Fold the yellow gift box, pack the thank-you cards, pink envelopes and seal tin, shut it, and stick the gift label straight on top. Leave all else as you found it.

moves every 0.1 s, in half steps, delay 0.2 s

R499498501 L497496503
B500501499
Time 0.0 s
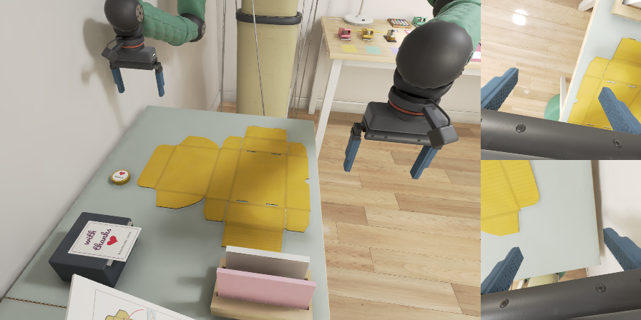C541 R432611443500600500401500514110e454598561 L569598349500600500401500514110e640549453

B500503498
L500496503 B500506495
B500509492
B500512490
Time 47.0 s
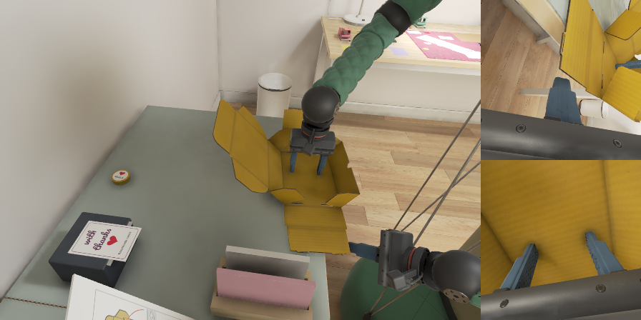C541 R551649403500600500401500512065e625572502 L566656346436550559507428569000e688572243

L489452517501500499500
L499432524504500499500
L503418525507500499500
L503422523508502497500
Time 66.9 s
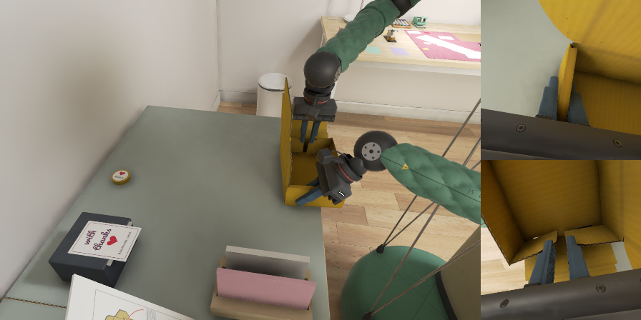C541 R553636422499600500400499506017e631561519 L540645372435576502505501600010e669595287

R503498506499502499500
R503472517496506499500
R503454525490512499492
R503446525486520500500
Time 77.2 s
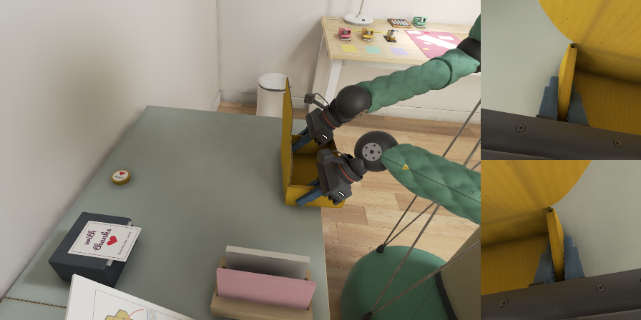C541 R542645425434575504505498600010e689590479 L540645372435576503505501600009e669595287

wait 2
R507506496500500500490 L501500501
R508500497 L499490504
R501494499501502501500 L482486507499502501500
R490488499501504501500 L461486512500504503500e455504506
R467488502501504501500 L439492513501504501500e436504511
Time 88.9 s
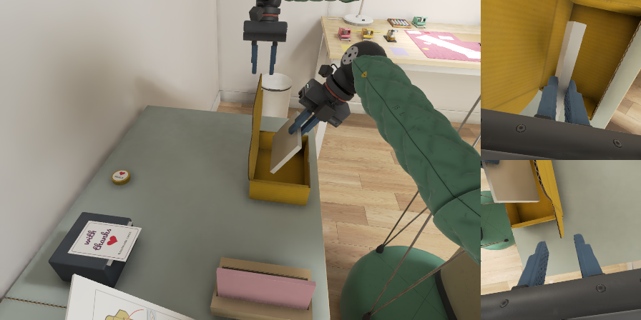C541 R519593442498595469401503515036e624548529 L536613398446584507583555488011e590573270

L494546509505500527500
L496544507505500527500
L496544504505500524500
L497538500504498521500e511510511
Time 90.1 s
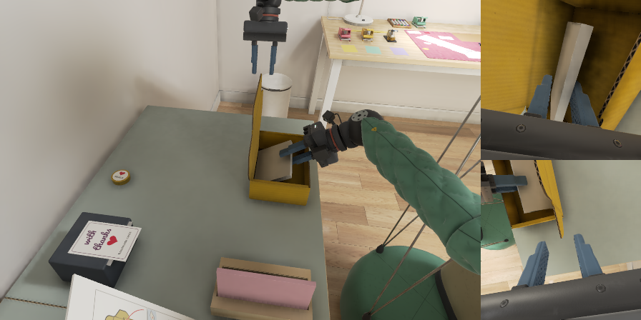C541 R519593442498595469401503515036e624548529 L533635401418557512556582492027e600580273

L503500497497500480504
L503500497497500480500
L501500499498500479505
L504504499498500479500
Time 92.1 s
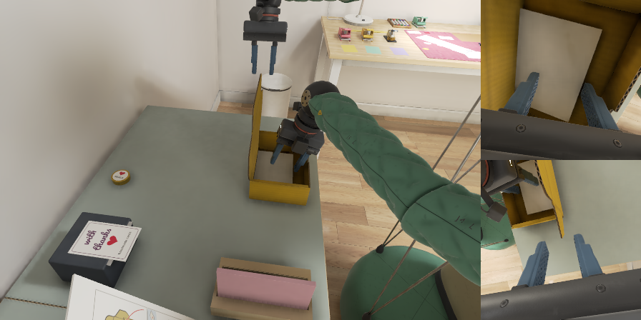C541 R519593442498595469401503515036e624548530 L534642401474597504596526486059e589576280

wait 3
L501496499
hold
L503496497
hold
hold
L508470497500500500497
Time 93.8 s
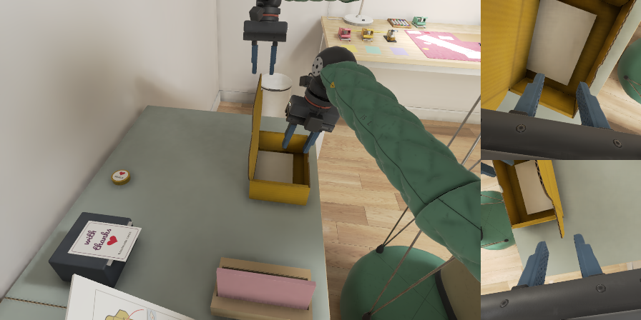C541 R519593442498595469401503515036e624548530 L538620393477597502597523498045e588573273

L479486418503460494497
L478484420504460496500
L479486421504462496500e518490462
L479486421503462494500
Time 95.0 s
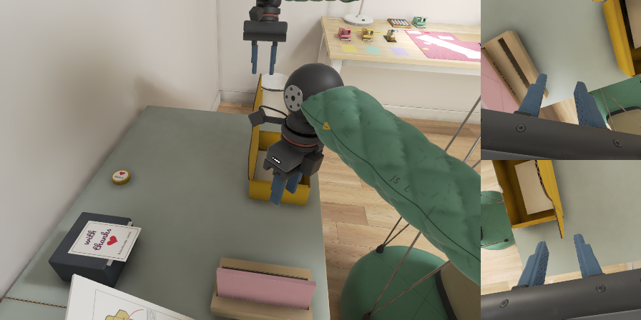C541 R519593442498595469401503515036e625548530 L524612344490599497569509572039e605569247

L479486424503462494500
L479484424503462494500
L479484424503462494497
L481484422503462494500
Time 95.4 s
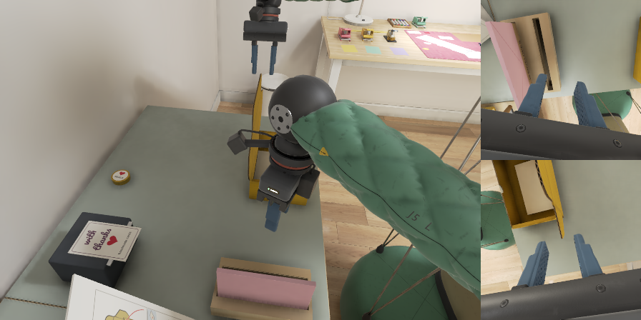C541 R519593442498595469401503515036e625548530 L519610328495600498547504588039e610567240

L482486427504464496500
L482488438503470497500
L488490455500478497500
L495494476500488497500
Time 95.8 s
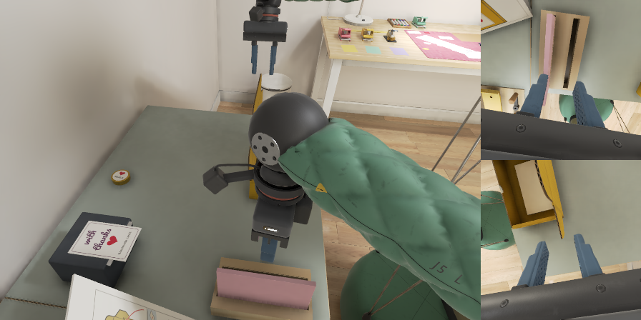C541 R519593442498595469401503515036e624548530 L515607313499600500522500598036e614565235

L500496492
hold
L501496501
hold
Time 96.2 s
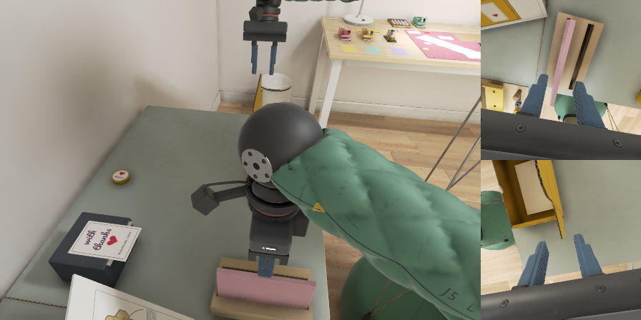C541 R519593441498595469401503515036e624548530 L513606308501600500514500599036e615564234

hold
hold
L503496503
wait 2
L503498500
hold
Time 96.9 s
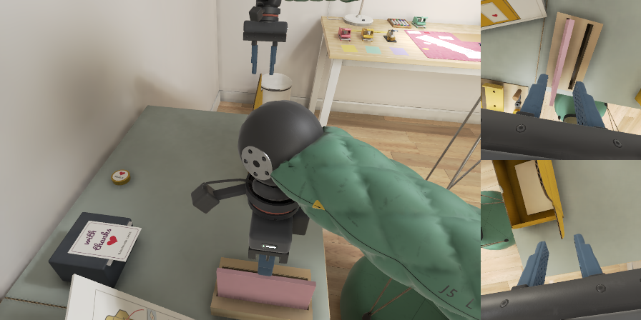C541 R519593441498595469401503515036e624548530 L513606309501600500514500599036e615564234

L503510500
L506534500500500503500
L507556499
L507566499
L504562499
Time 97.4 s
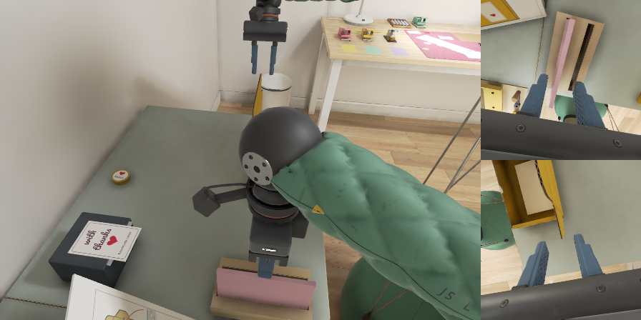C541 R519593442498595469401503515036e624548530 L514609309500600500514500599036e616565234

L503554500
L501534501
L501514501
hold
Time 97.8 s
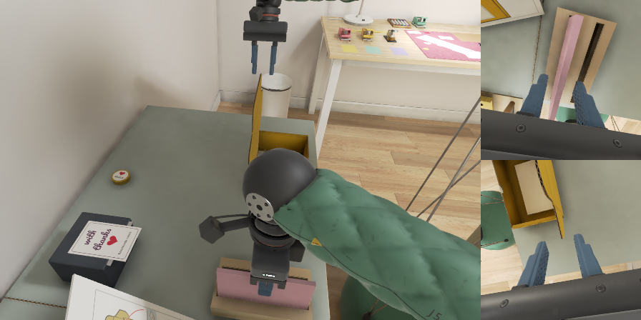C541 R519593442498595469401503515036e624548530 L514623308500600500514500599036e619567236

hold
L503496500500502500465
hold
hold
hold
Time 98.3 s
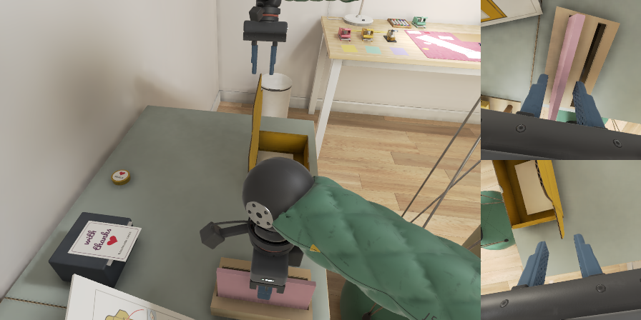C541 R519593442498595469401503515036e624548530 L514625308500600500515500599036e619568237

hold
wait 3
L501486501
L501468501
L501446501
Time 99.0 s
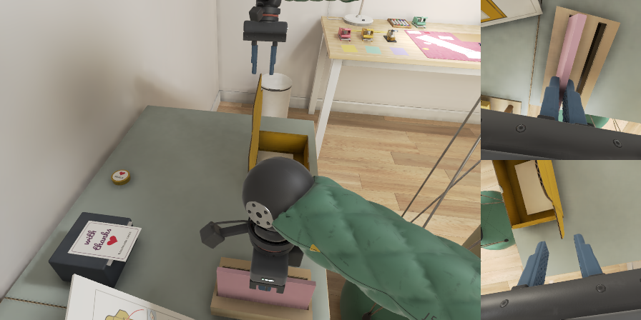C541 R519593441498595469401503515036e624548530 L514625308500600500515500599007e619568237

L503432500
L503432500
L503442500
L503460500
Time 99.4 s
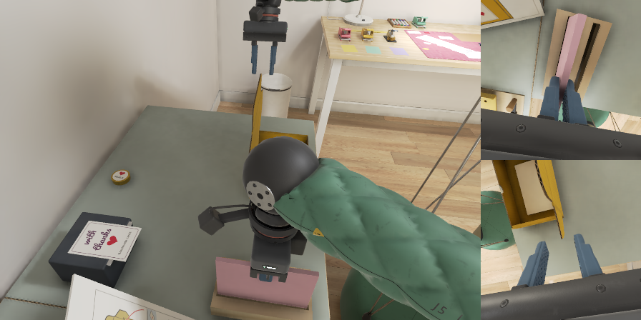C541 R519593441498595469401503515036e624548530 L514617308500600500515500599007e618566235

hold
hold
hold
L503468500
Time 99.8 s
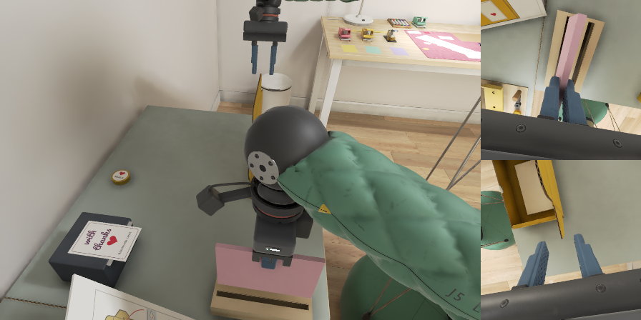C541 R519593442498595469401503515036e624548530 L515607308500600500515500599007e616564234

L503442503
L507438513499506504500
L514452528496516507500
L522474544493526507500
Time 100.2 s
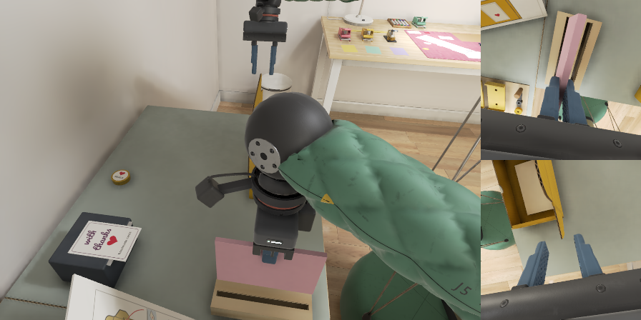C541 R519593441498595469401503515036e624548530 L514602308500600500515500599007e615563233

L526488553492532509500
L529496562492534511500
L529498562492534511500
L530498563492536511500
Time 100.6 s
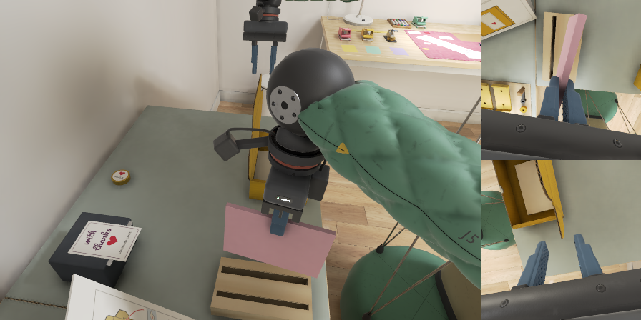C541 R519593441498595469401503515036e624548530 L518596317494600496531506595007e612562233

L529498565493536513500
L526500565493536513500
L526502568492536511500
L523504570492536511500
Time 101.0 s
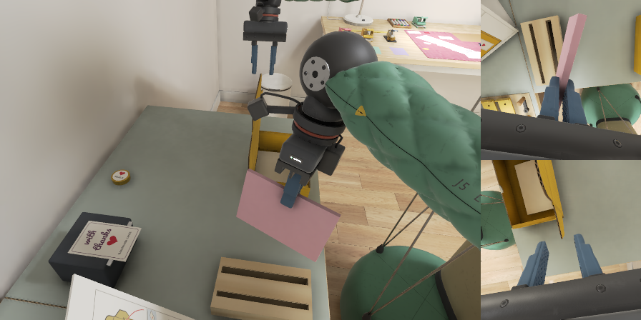C541 R519593442498595469401503515036e624548530 L524596330484598493553515583007e609562235

L522506572492536511500
L521510576492536511500
L519510578492536511500
L518512579492536511500
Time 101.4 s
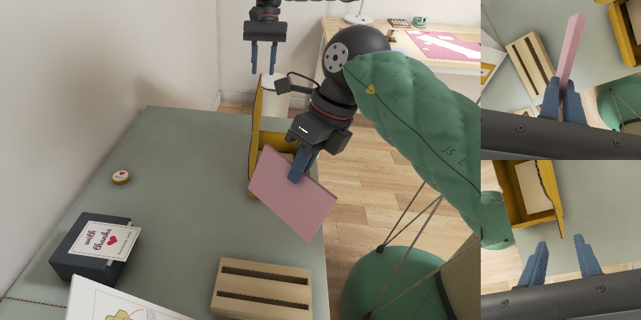C541 R519593442498595469401503515036e624548530 L528598344474596492571525565007e604564240

L516512578493536513500
L518514579493536513500
L518514579492536511500
L518514579492536511500
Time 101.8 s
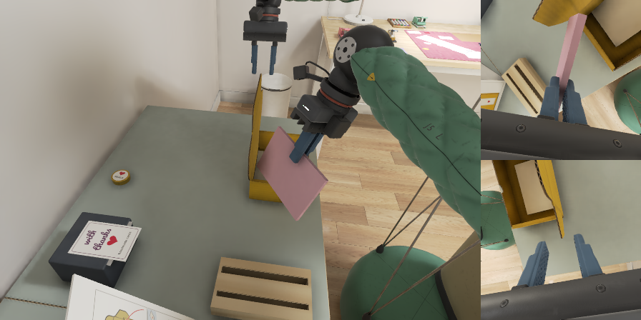C541 R519593442498595469401503515036e624548530 L532600361464593494583535543007e598567248

L518514579492536511500
L518512579493536513500
L518512579493536513500
L518516576492536514500e465500547
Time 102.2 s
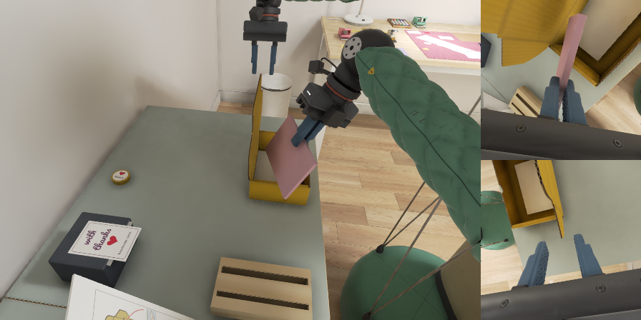C541 R519593442498595469401503515036e624548530 L535604378455589499588544518007e593569258

L516520569493532516500
L506528551496522521500
L502540530500512525500
L497542514503504528500
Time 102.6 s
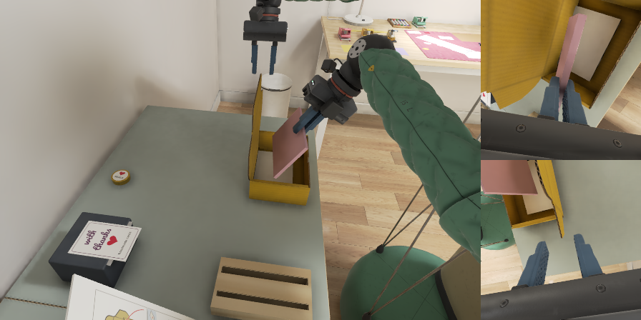C541 R519593442498595469401503515036e624548530 L538608394447584506584554494007e587570267

L496542507505500527500
L496544504505500527500
L496542504505500527500
L497540506505500527500
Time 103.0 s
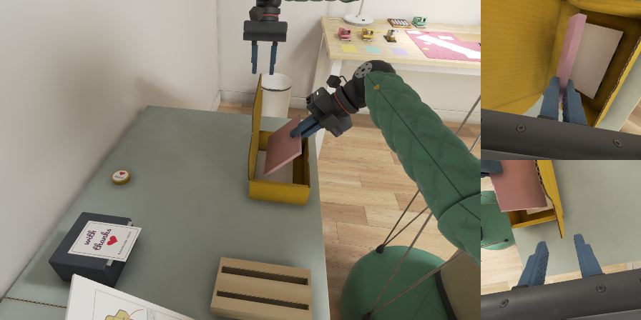C541 R519593442498595469401503515036e624548529 L537617399432573509572568490007e590573269

L499540504505500524500e510512513
L499536501504500521500
L496530499503500517500
L499530499502500516500
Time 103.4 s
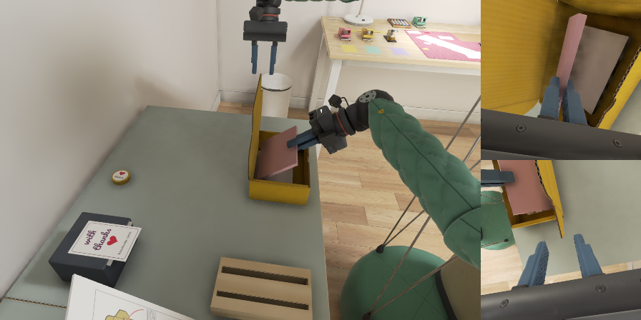C541 R519593442498595469401503515036e624548529 L536626401420559511558581492007e595576271

L500524497502500513510
L500512497501500504507
L499498499500500494518
L496492499498500487500
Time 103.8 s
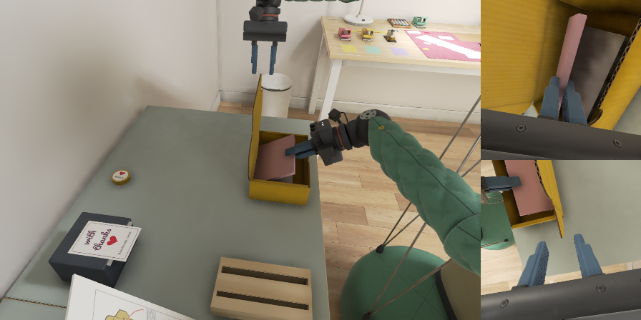C541 R519593442498595469401503515036e624548529 L535633401414550512549587493007e597578272

L499496499497500483516
L500498497497500480500
L504502499497500480504
L503502497497500477500
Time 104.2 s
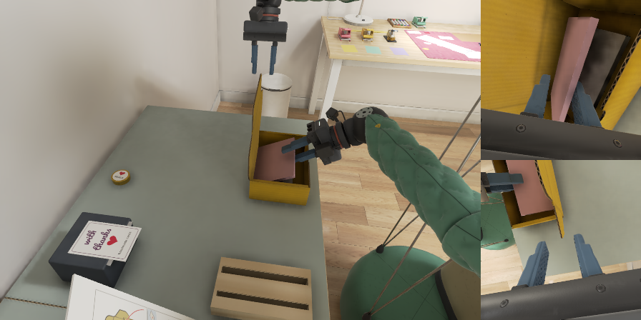C541 R519593442498595469401503515036e624548529 L534633401418556511555583492030e596577272

L504502499497500477505e479490507
L503500497498500479500
L503500497497500480505
L503502497497500477500
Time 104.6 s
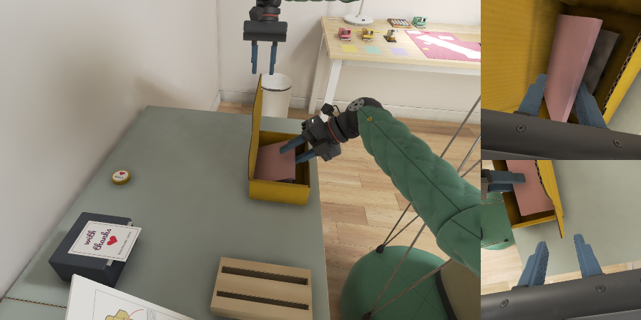C541 R519593442498595469401503515036e624548529 L535634401427568510567573491039e594576272

L503502500497500477503
L501504499498500479500
L501504499497500480503
L500504497497500480500
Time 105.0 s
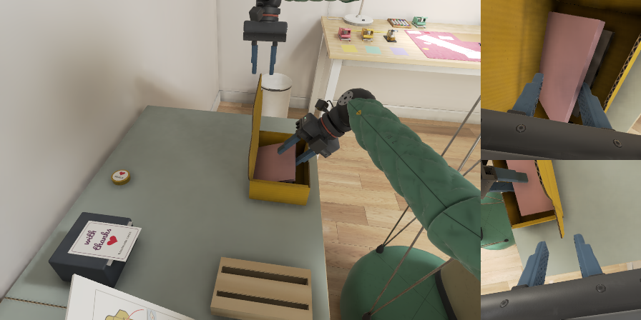C541 R519593442498595469401503515036e624548529 L535634401439579508578562489047e591575273

L501502499497500477503
L501504499497500477500
L503504500497500480503
L501504499497500480500
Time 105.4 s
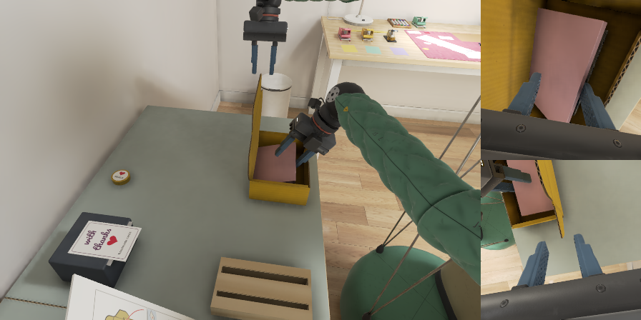C541 R519593442498595469401503515036e624548529 L535636401449586507585551488053e588574274

L501502499497500483500
L500498497498500490500
hold
hold
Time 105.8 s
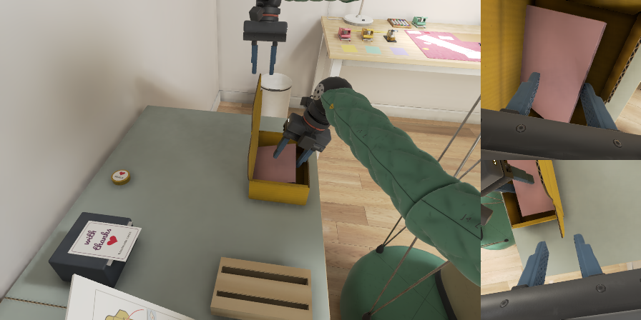C541 R519593442498595469401503515036e624548530 L535637401464593505592536487056e586573277

hold
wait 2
L501498496
hold
L501498496
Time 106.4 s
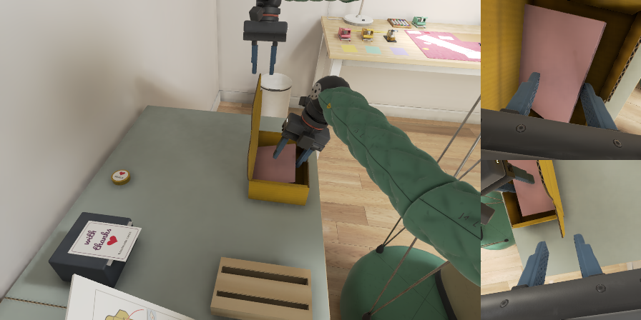C541 R519593442498595469401503515036e624548530 L535637401465594504593535487056e586573277

hold
hold
L511472497500500500496
L521444496501500499491
L528418491e486486486
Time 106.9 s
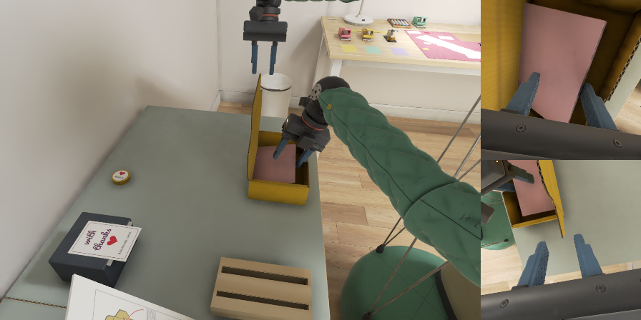C541 R519593442498595469401503515036e624548530 L535637400465594504593535487056e586573276

L530410484501498501500e486484480
L515428462504492501500
L496456435506486500500
L481478411510482498500
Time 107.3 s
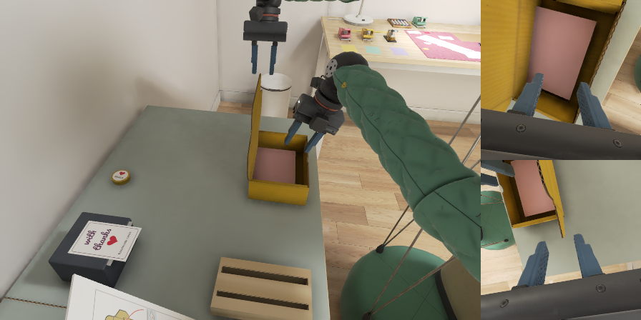C541 R519593442498595469401503515036e624548530 L540621398465594505593535488047e584571272

L470490399511480500504
L465498393511478500500
L465498393513478501506
L466496394513478501500
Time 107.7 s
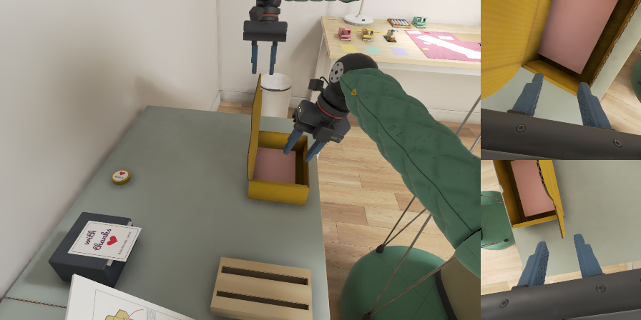C541 R519593442498595469401503515036e624548529 L536617380465593507594535503051e589567257

L466496394513478501500
L461496397513476501500e525458429
L452496400514476500505
L434496416514474500500
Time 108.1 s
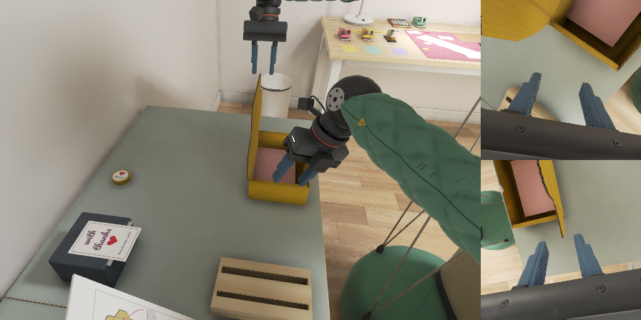C541 R519593442498595469401503515036e625548530 L528617358463592510592534521053e598559239

L417496436514474500500
L402496466514474500500
L394496489513474501504
L390498504513476501500
